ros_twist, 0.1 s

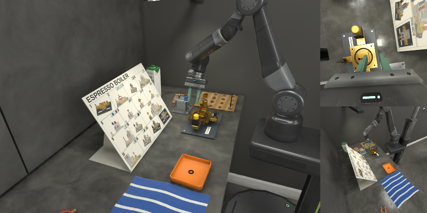R 501 -6 131, -1 39 -92, 100 5 1, 36. Base. Camera 86 998 664, 47 -75 -46, -86 -51 -4

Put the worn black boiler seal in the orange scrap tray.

twist: {linear: {x: 0.002, y: 0.007, z: -0.021}, angular: {x: 0.11, y: -0.01, z: 0.08}}
gripper: {position: 0.010}
cmd_vel: {linear: {x: 0.000, y: 0.000}, angular: {z: 0.00}}
